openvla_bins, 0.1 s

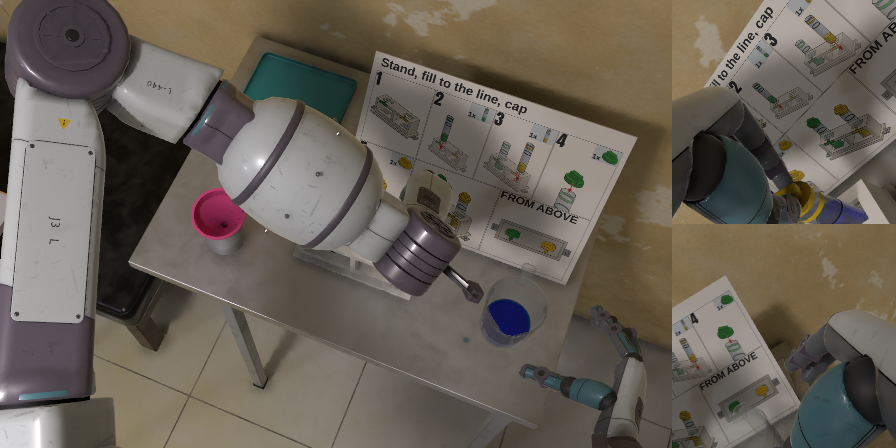R 342 179 1160, -51 -44 74, 80 -55 22, 119, tips 21 -12 152, 30 128 154, 5 128 155. L 101 -1 1183, -26 25 93, -39 85 -34, 0, tips 22 -45 153, 24 -74 155, 9 -55 80. Camera 1281, -1 -42 -91

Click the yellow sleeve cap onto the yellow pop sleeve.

128 128 128 128 128 128 255 128 128 128 128 128 128 128 128 128 127 127 129 123 139 123 1 128 128 128 128 128 128 128 128 128
